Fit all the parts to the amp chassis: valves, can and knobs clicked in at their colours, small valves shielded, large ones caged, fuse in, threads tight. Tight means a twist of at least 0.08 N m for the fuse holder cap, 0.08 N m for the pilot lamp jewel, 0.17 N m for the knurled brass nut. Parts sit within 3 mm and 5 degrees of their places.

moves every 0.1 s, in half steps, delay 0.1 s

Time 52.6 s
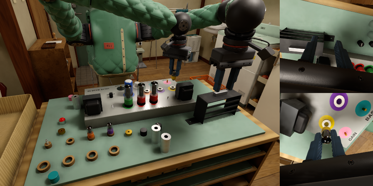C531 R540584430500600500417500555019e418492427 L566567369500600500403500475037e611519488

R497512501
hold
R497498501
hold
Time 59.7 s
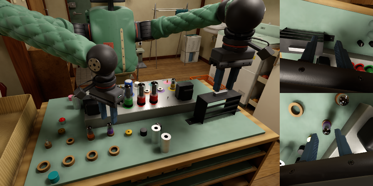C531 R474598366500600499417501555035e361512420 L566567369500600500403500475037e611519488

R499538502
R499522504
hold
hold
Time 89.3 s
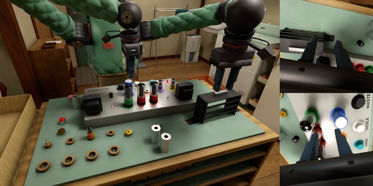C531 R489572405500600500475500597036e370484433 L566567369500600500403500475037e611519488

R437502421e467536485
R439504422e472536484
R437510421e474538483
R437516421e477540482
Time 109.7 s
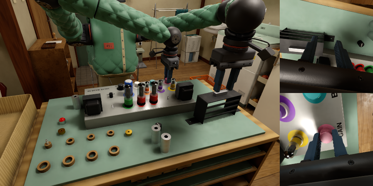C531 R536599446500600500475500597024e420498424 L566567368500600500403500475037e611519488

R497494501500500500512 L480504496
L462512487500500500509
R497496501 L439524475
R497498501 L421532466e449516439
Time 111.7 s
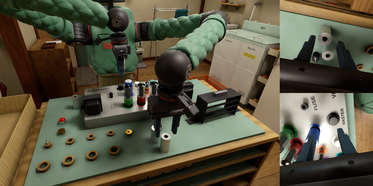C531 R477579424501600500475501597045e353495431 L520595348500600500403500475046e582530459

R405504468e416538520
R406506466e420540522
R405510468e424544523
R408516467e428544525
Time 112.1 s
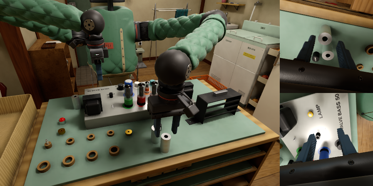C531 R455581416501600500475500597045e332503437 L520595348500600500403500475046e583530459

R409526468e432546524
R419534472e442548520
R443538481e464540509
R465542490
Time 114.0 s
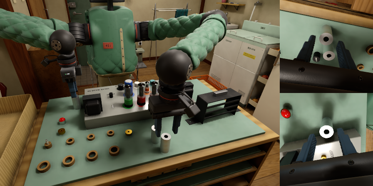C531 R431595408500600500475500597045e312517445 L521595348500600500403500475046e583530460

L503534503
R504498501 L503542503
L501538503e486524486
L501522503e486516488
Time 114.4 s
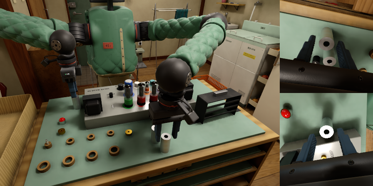C531 R431595407500600500475500597045e312517444 L521602348500600500403500475046e584534459

Le486514488
hold
L501496503500500500471
hold
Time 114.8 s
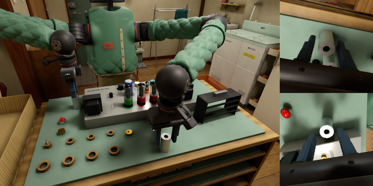C531 R431595408500600500475500597045e312517444 L521605348500600500403500475046e584534459

L501498503
hold
hold
hold
L501478503
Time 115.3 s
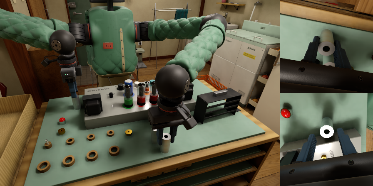C531 R431595407500600500475500597045e312517444 L521605348500600500403500475030e583534459

L503454503
L503424510
L505408519e495468507
L510406540e510460519
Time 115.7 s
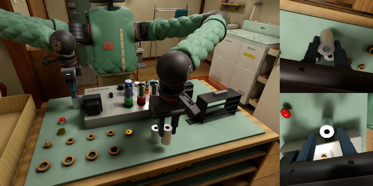C531 R431595407500600500475500597045e312517444 L522593350500600500403500475030e584530460

L513416564e529464531
L521434582e546472542
L525448594e553478549
L524464600e556488553
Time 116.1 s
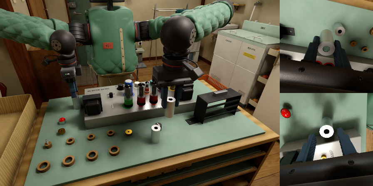C531 R431595408500600500475500597045e312517444 L525577364500600499403500475030e592520470

L523472604e556492555
L526476607e558494560
L525478605e553496560
L525480605e552500560
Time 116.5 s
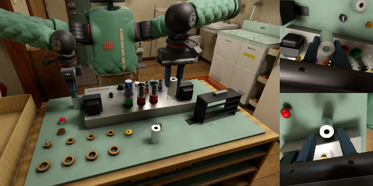C531 R431595408500600500475500597045e312517444 L530571386500600499403500475030e607516485

L526482607e552502564
L527484610e550504568
L526486607e547508566
L524494607e545512565
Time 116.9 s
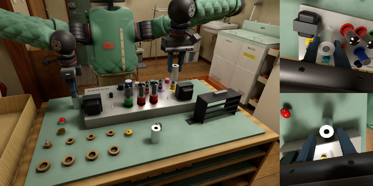C531 R431595408500600500475500597045e312517444 L535568409500600499403500475030e619514501

L522502600e542516562
L519514577e531520545
L511522552
L506526528
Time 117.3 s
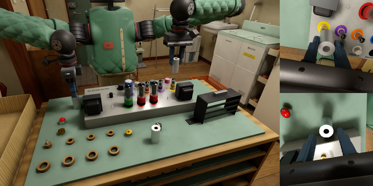C531 R431595408500600500475500597045e312517444 L540569428500600499403500475030e628517517

L502524512
L501514503
hold
hold
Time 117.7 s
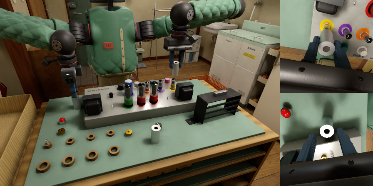C531 R431595407500600500475500597045e312517444 L540574430500600500403500475030e631520519

hold
hold
L499498502
L497498501
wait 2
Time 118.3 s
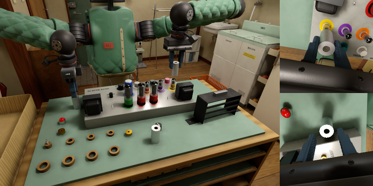C531 R431595408500600500475500597045e312517444 L540574430500600500403500475030e630520519

hold
L499502504
L499506504
L501512503
L501514503
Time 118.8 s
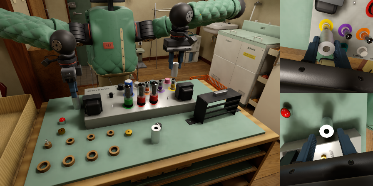C531 R431595408500600500475500597045e312517444 L540575430500600500403500475030e631520518

L499516502
L499518502
L499524502e499508491
L499534502
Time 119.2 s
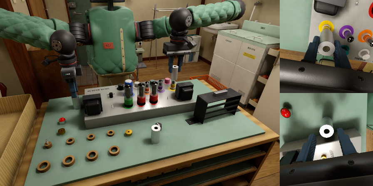C531 R431595408500600500475500597045e312517444 L540579430500600500403500475030e631522518

L499538502
L501536503
L501528503
L499522502
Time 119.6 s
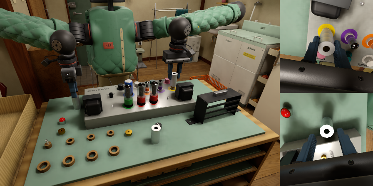C531 R431595407500600500475500597045e312517444 L540588430500600500403500475030e632525517

L499522502
L499520502
L499520502e497506490
L499524502
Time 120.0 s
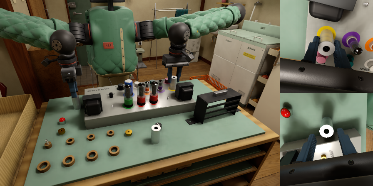C531 R431595408500600500475500597045e312517444 L540592430500600500403500475030e632527516

L499526502
hold
hold
hold
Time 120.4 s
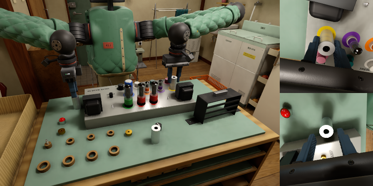C531 R431595408500600500475500597045e312517444 L540592430500600500403500475030e632526516

L499510502
L499496502
L499492502
hold
hold
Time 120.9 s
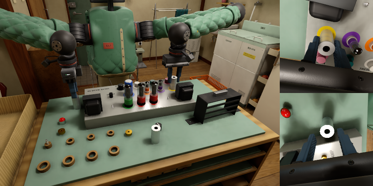C531 R431596407500600500475500597045e312518444 L540592430500600500403500475030e632527516

R499496504
R499500504 L499492502500500500511
R497516503
R494532504e512510487 L499494502
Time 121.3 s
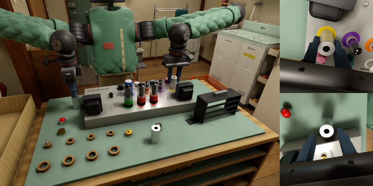C531 R431595408500600500475500597045e312518444 L540592430500600500403500475030e632526516

R497538503 L499498502
R499534502500500500500
R499522502 L501484503
R499508502500500500471 L503462499
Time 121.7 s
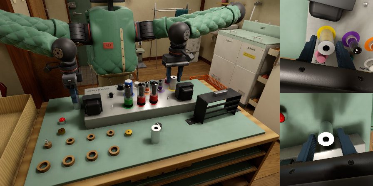C531 R430603408500600500475500597045e312520443 L540592430500600500403500475041e632526516

L508436490
L516422481500504500487e489474496
L528424462500516500500e489476491
L541436445498530499500e488488482
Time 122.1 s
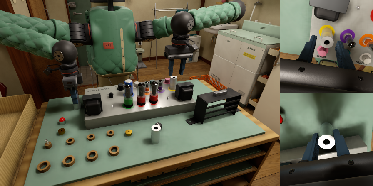C531 R430605408500600500475500597030e312521443 L542580428500600500403500476041e631522518

L550456436500546500500e489502474
R501496503 L551474432500560500500e487512467
R501480503 L550490434498572499500e488518465
R503458503 L550496434498578499500e488524461
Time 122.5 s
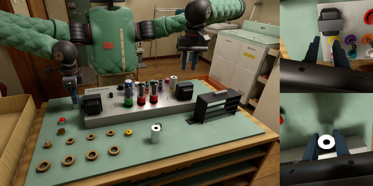C531 R430605408500600500475500597030e312520443 L552570414500600500400499509028e629521514

R511432504 L550500436499578497500e486522460
R521414506 L550504434499580497500e484520459
R539410509 L550506434498574499500e483522457
R556418512 L550510436498564499500e481522456
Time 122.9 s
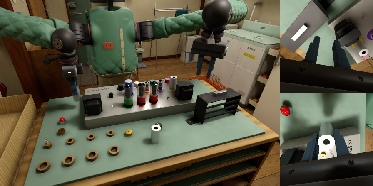C531 R433591408500600500475500597030e313515444 L563570399500600500423500564028e627525508

R574430515 L550518434498554499500e479522455
R584444516 L546522439498538499500e477520454
R594456518 L536526452498522499500
R598468520e598464460 L523530470498510499500
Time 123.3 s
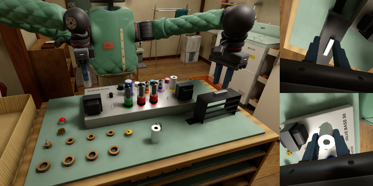C531 R445578410500600500475500597030e326504440 L573573386500600500452500588028e624528501

R597478522e601466463 L509526489
R599478522e602472466 L500518500
R599480521e604480466 L499510504
R597482517e603484470 L497502501
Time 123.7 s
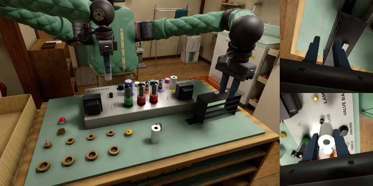C531 R470571415499600500475500597030e347495434 L577580380500600499459500591028e623531499

R598486518e604488473
R596488519e602492476
R596494519e604496477
R591500519e601502478
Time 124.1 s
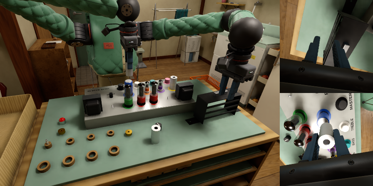C531 R492568419499600500475500597030e368490429 L577581380500600499458501591028e623532499

R568510514e578510482
R544518509
R519522506
R503520503
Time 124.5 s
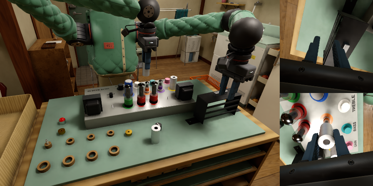C531 R508571422499600500475500597030e384490427 L577581380500600499458501591028e623532499

R497510501
hold
hold
hold
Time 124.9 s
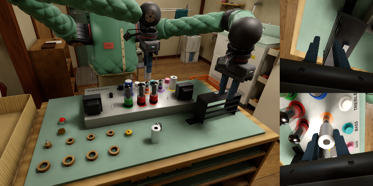C531 R509574422500600500475500597030e385491426 L577581380500600499458501591028e623531499

hold
hold
R495498502
R493498501 L495494502
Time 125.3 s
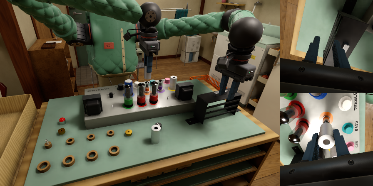C531 R509574422500600500475500597030e385491426 L577581380500600499458501591028e623531499

R493498501
L496496500
hold
hold
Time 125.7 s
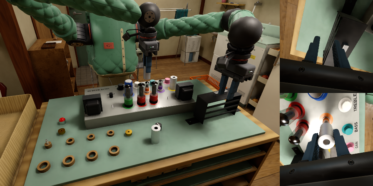C531 R508574422500600500475500597030e384491426 L577581380500600499458501591028e623531499

R500500500
R500506500502500501500
R500512500
R497514501
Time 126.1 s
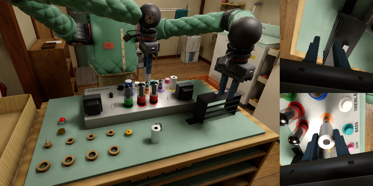C531 R508575421499600501475499597030e385492426 L577581380500600499458501591028e623531498

R497514501
R497516501
R497526501
R497534501e514520486
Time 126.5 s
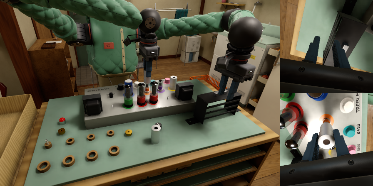C531 R508580421499600501475499597030e386494424 L577581380500600499458501591028e623531498

R497538501
R499536504
R499528504
R497522501
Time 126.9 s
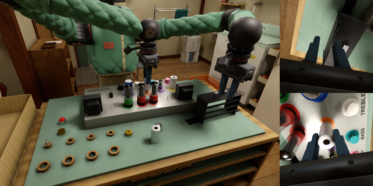C531 R509588421499600501475499597030e387497422 L577581380500600499458501591028e623531498

R497522501
R497522501
R497520501
R497524501
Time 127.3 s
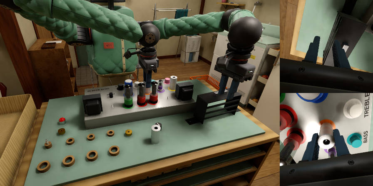C531 R509592421500600501475499597030e388499421 L577581380500600499458501591028e623531498

R497526501
hold
hold
hold
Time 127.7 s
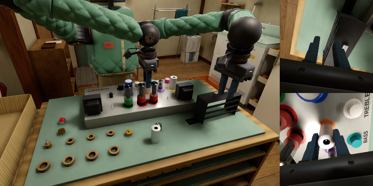C531 R509592421500600501475499597030e388499421 L577581380500600499458501591028e623531498

R497510501
R497494501e504502500
R497492501
hold
R497490501
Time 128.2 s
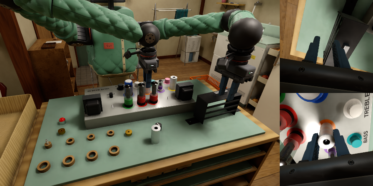C531 R509592421499600501475499597030e388498422 L577581380500600499458500591028e623532498

hold
R497492501500500500511
hold
R497494501
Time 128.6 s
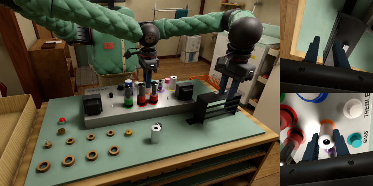C531 R509592421500600500475499597038e388498422 L577581380500600499458501591028e623531499

hold
hold
R499482502
R497458501
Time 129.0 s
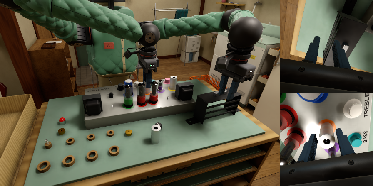C531 R508591421499600501475499597041e388498422 L577581380500600499458501591028e623531498

R496430499
R499412491e497478512
R501414466e503484510
R502428441500500500504e506500500
